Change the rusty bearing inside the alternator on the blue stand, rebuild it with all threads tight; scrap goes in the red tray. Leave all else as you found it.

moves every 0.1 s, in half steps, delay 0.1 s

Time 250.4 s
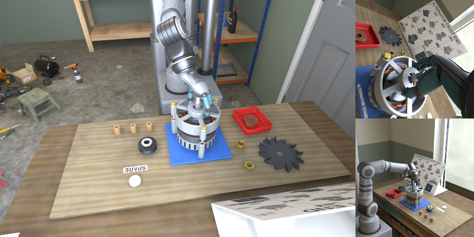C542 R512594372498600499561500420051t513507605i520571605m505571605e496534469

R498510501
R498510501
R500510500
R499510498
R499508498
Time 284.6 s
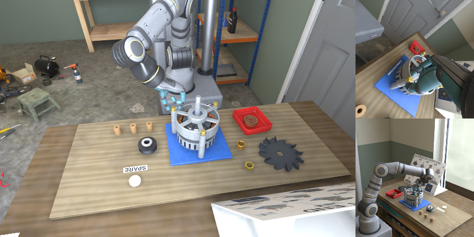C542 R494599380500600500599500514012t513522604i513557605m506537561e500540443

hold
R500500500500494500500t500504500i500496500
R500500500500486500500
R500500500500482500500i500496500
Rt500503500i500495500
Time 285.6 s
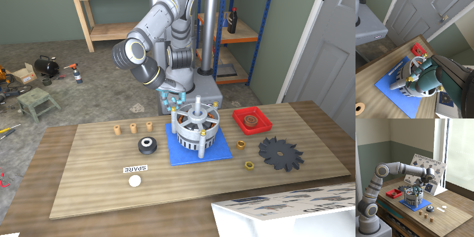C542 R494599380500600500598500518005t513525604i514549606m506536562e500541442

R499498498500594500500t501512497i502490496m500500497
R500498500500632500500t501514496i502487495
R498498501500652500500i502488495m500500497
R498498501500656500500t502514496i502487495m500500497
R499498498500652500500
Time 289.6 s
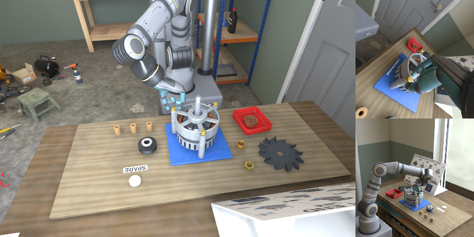C542 R494599379500600499600501509012t513522604i513557605m505536562e500539445

hold
hold
R500500500500498500500
R499500498500490500500t500505500i500496500
R499500498500482500500
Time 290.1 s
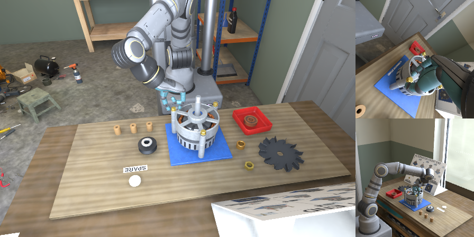C542 R494599380500600500599500515012t513522604i513557605m505536562e500540443

R499500498500482500500i500496500
Rt499504500i500495500
R500500500500500500500t499500500i500495500
R500500500500508500500i500495500
R500500500500518500500
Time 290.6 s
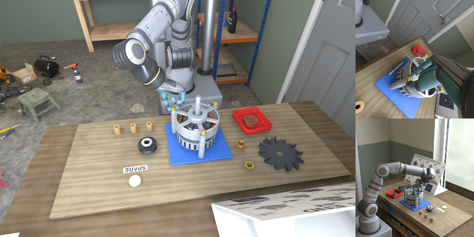C542 R494599380500600500597500522004t513526605i513550606m505536562e500541441

R499500498500532500500t501507498i501496498
R498500501500570500500t501513496i501491496m500500498
R499500498500612500500t501516495i502488495m500500497
R500498500500642500500
R500496500500656500500t502514496m500500497
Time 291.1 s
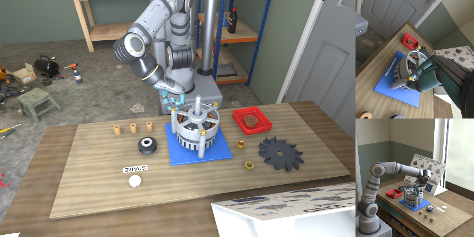C542 R494599379499600500598501480002t512528604i513549605m505536560e499538449

R500498500500654500500m500500497
R499498498499650498500t504513496
R499496498497644500500
R499496498496636501500m500500497
R499498498497632502500
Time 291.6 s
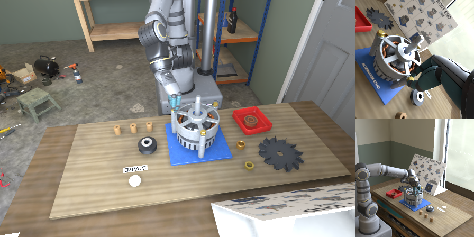C542 R493599380500600502531502405001t512529604i513549605m506537557e493534476

R499498498497630502500
R499498498498630504500
R500498500498638504500m500501498
R500498500500648503500
R500498500498656504500
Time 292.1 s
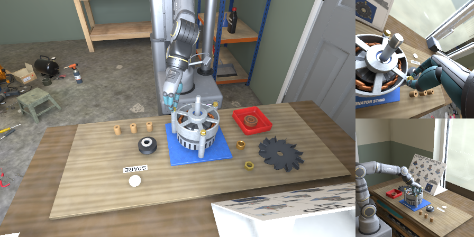C542 R494599380501600501443502418001t512530604i513550605m506537553e502534480

R499498498498658504500
R499498498499622506500
R499498498501574504500
hold
hold
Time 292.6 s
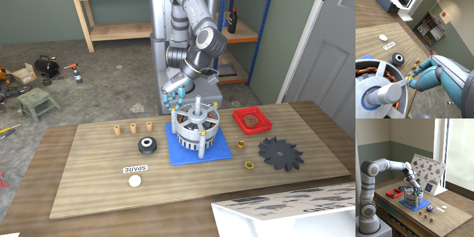C542 R494599380501600500401500488002t512529604i513550605m506538552e501535461

hold
hold
R498498501500492500500t502507498i501492497
R497498500500476500500t500501500i500499500
R499494498500434500500t500499500i500501500
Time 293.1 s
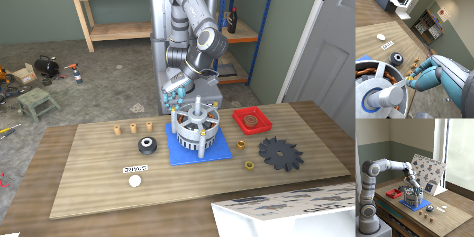C542 R494599380500600500401500488002t513529604i513550605m506538552e500535460

R499492498502392499500t500499500i500502500
R499492498502360499500t500498500i500502500
R500492500500348500500t500498500i500502500
R499494498497352500500t500495500i500504500m500499502
R499496498496360498500i500505500m500500504
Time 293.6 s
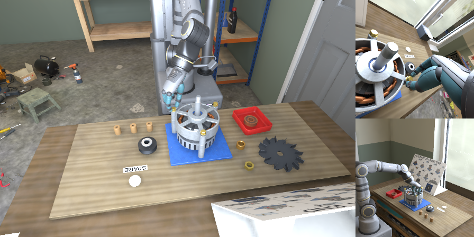C542 R494598380500600502439502421007t512526605i513554606m506538552e504534476

R498496497496368498500i500503500m500498505
R499498496496372498500m500500507
R499498496499370498500
R499500496499362498500m500501504
R500500497499352498500
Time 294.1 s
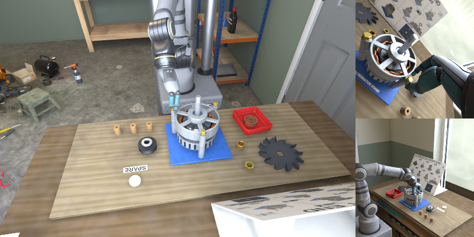C542 R494598380499600502526502403012t512522605i513557606m506537561e495535481

R502500496498344497500
R502500496498340497500
R502502496499338496500
R500506497499346496500
R502506499501388494500
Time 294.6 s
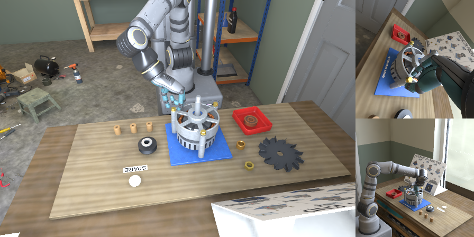C542 R493598380498600500597502476013t512522605i513557606m506537562e498535456

R500504500502436496500
R501502502
hold
hold
hold
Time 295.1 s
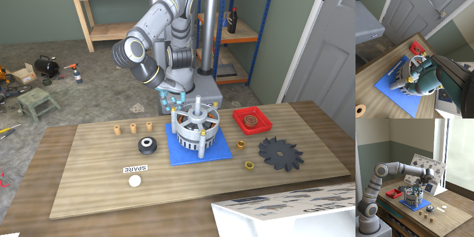C542 R494599380500600500599500515013t512522605i513557606m506537562e500540443

hold
R499500498500492500500t500503500i500496500
R499500498500484500500t500505500i500494500
R499500498500484500500t500505500i500494500
Rt500505500i500494500
R500500500502500499500t500505500i501494500
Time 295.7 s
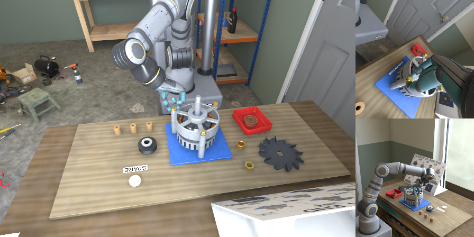C542 R494599380500600500598500521006t513526605i513552606m506537562e500541441

R500500500500508500500t500500499i501493500
R500500500500516500500t501504499i501495499
R500500500500530500500t501509497i501491496m500500499
R500500500500570500500t501515495i502486493m500500497
R499500498500610500500t502515495
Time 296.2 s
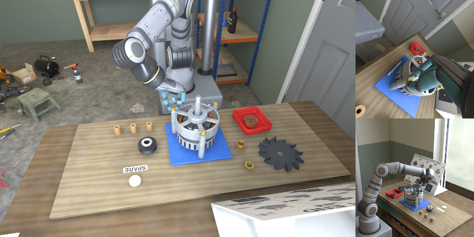C542 R494599380500600500599500511003t512527605i513548606m506537561e500540443

R499498498500642500500t502516495i502486494m500500497
R500496500500654500500m500500497
R500496500500656500500
R500496500498652501500i503485495m500500497
R499496498497644500500
